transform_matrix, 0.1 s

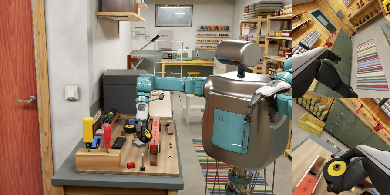R 484 -235 1030, -11 -4 -99, 81 58 -12, 76, tips 16 3 125, 23 96 127, 6 91 125. L 458 312 1217, 17 -5 -98, -95 25 -17, 96, tips 15 12 123, 21 -106 124, 4 -106 125. Base. Camera 1401 788 1495, -66 -72 -21, -74 67 1
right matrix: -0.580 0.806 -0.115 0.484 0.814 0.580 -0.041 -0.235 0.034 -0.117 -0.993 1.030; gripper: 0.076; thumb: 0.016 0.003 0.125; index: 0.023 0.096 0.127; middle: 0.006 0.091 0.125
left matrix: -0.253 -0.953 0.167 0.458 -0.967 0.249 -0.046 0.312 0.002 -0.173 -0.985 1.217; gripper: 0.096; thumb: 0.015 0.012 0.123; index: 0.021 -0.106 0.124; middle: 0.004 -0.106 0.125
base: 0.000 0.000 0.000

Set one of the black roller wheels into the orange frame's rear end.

right matrix: -0.633 0.772 -0.058 0.480 0.766 0.614 -0.191 -0.222 -0.112 -0.165 -0.980 1.030; gripper: 0.061; thumb: 0.016 0.029 0.123; index: 0.023 0.090 0.128; middle: 0.006 0.076 0.123
left matrix: -0.253 -0.953 0.167 0.458 -0.967 0.249 -0.047 0.312 0.003 -0.173 -0.985 1.217
